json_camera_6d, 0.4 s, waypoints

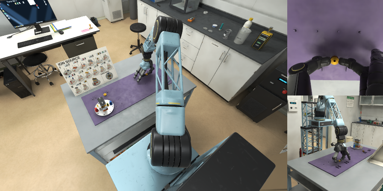R 27 -203 1269, 0 61 79, -84 43 -33, 19, tips 0 -24 157, 30 113 167, 0 19 160, -30 113 166. Base. Camera 914, 0 -61 -80
{"arm": {"position": [0.027, -0.203, 1.269], "rotation": [0.544, 0.665, -0.513, -0.839, 0.430, -0.332], "gripper": 0.019, "thumb": [0.000, -0.024, 0.157], "index": [0.030, 0.113, 0.167], "middle": [0.000, 0.019, 0.160], "ring": [-0.030, 0.113, 0.166]}, "base": [0.000, 0.000, 0.000]}

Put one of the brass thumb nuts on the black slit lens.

{"arm": {"position": [-0.002, -0.216, 1.194], "rotation": [0.631, 0.615, -0.472, -0.776, 0.500, -0.385], "gripper": 0.006, "thumb": [0.000, -0.021, 0.157], "index": [0.030, 0.111, 0.169], "middle": [0.000, 0.015, 0.159], "ring": [-0.030, 0.101, 0.173]}, "base": [0.000, 0.000, 0.001]}
